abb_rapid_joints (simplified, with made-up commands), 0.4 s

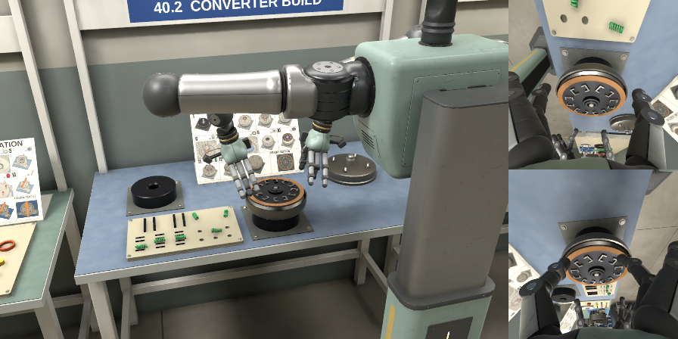R joints 93 -1 -107 100 -57 -3 11, 397 160 150, -1 28 -96, -100 2 1, 72, tips 0 -45 145, 23 103 129, 0 45 147, -23 103 129. L joints 97 81 -111 117 -68 7 -56, 396 363 150, -1 -27 -96, 100 -2 -1, 126, tips 0 72 146, 23 -103 129, 0 -73 147, -23 -103 129. Torso joints 843. Base. Camera -803 591 827, 86 -19 -47, -22 -97 -2
T_ROB_R: MoveAbsJ [92.5,-1.0,-106.6,99.9,-56.9,-3.1,11.0], v10, fine, tool0;
T_ROB_R: g_MoveTo 72.1;
T_ROB_R: Set_thumb [0.0,-45.3,144.9];
T_ROB_R: Set_index [23.0,102.7,128.9];
T_ROB_R: Set_middle [0.0,44.5,146.6];
T_ROB_R: Set_ring [-23.0,103.0,128.8];
T_ROB_L: MoveAbsJ [96.6,81.0,-111.5,117.2,-67.5,7.3,-55.5], v10, fine, tool0;
T_ROB_L: g_MoveTo 126.1;
T_ROB_L: Set_thumb [0.0,72.0,146.1];
T_ROB_L: Set_index [23.0,-102.5,129.2];
T_ROB_L: Set_middle [0.0,-73.5,146.8];
T_ROB_L: Set_ring [-23.0,-102.6,128.9];
Set_torso [843.4];
Set_base [0.0,0.0,0.0];

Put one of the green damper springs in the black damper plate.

T_ROB_R: MoveAbsJ [93.0,3.4,-106.7,103.7,-56.9,-3.5,10.2], v80, fine, tool0;
T_ROB_R: g_MoveTo 84.2;
T_ROB_R: Set_thumb [0.0,-53.3,144.9];
T_ROB_R: Set_index [23.0,103.0,128.9];
T_ROB_R: Set_middle [0.0,51.5,146.6];
T_ROB_R: Set_ring [-23.0,103.0,129.0];
T_ROB_L: MoveAbsJ [95.3,80.8,-112.4,116.0,-68.4,4.7,-57.8], v80, fine, tool0;
T_ROB_L: g_MoveTo 119.9;
T_ROB_L: Set_thumb [0.0,68.3,145.3];
T_ROB_L: Set_index [23.0,-102.3,129.7];
T_ROB_L: Set_middle [0.0,-66.8,146.7];
T_ROB_L: Set_ring [-23.0,-103.5,128.9];
